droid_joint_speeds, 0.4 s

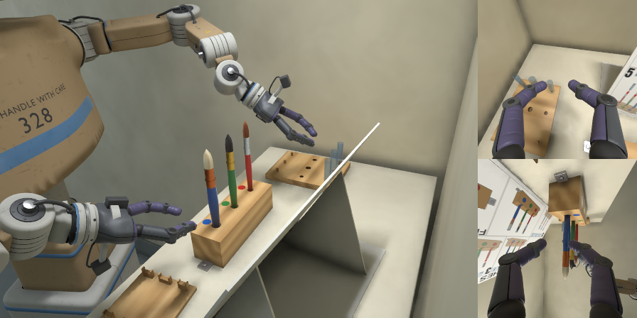R joints 76 73 -111 138 9 -27 -23, 401 -180 137, 68 61 -41, -67 74 0, 36, tips 0 -26 146, 0 26 147. L joints 97 19 -105 83 -42 -36 -135, 639 120 151, 80 -14 -59, -17 -99 0, 35, tips 0 26 145, 0 -25 146. Torso joints 457. Base. Camera 588 -657 509, -14 87 -47, 99 12 -7

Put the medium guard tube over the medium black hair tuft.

[0.00, 0.00, 0.00, 0.00, 0.00, 0.00, 0.00, 0.72, 0.000, 0.000, 0.000, 0.000, 0.000, 0.000, -0.23, -0.12, -0.16, -0.40, 0.37, 0.01, -0.16, 0.72, 0.000, 0.000, 0.000, 0.000, 0.000, 0.000, 0.000, 0.000, 0.000, 0.000]
